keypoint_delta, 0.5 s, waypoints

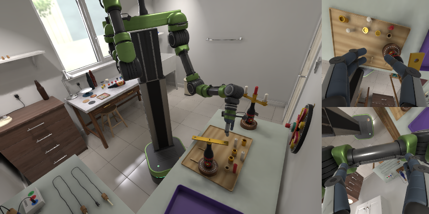R -241 114 903, 0 100 0, 28 0 -96, 126, tips 0 -75 146, 12 74 147, -12 74 147. L 316 634 668, 5 100 1, -53 4 -85, 40, tips 0 29 145, 12 -28 147, -12 -28 146. Base. Camera 1662, -7 53 85, 99 13 0

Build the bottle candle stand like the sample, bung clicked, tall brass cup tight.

R500500500500500500500500500 L651633589494498490484502506t500499500i500500500m500500500 B500500500
